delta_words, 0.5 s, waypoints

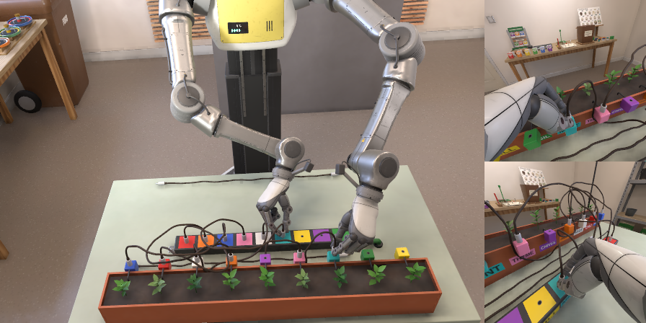R 58 937 785, 25 85 -46, -86 -2 -51, 0, tips 17 38 134, 18 61 134, 7 49 67, -11 47 60. L 186 866 660, -46 89 -2, -1 2 100, 0, tips 16 -38 135, 17 -60 137, 7 -48 68, -11 -47 60. Base. Camera 995, -4 65 76, 100 6 0

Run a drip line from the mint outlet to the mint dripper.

R down 9 near 1 tipaway 0 close 1t501529487i505472485m500500500r500500500 L down 9 tipaway 0 close 1t504462482i507538480m500500500r500501500 B500500500
